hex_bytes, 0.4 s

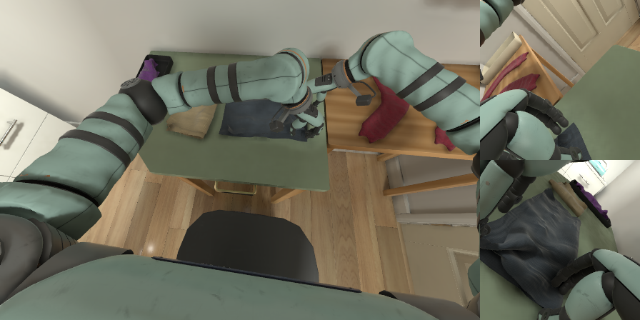R 187 429 331, -2 100 0, -97 -2 24, 29, tips 13 18 105, 18 60 105, 3 60 105. L 157 410 222, -5 100 0, -99 -5 9, 28, tips 13 -19 105, 18 -60 105, 4 -60 105. Base. Camera 1202, -4 94 33, 100 4 0

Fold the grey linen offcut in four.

800800800800800800A1480080080080080080080080080072A7C883D8967F09A5A61800800800800800800800800800800800800
